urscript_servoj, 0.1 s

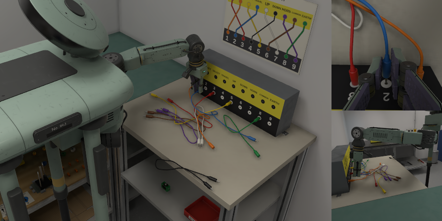R joints -54 96 84 80 -90 -86 -27, 852 136 67, 22 0 -98, 0 100 0, 12. Torso joints 621. Base. Camera -312 -833 997, 57 58 -58, 73 -68 3
servoj([-0.9406, 1.6769, 1.4653, 1.4035, -1.5623, -1.4970, -0.4686])
rq_move(230)
set_torso([0.621])
set_base([0.000, 0.000, 0.0000])

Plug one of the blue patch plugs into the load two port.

servoj([-0.9374, 1.6760, 1.4660, 1.3971, -1.5611, -1.4966, -0.4651])
rq_move(255)
set_base([0.000, 0.000, 0.0001])
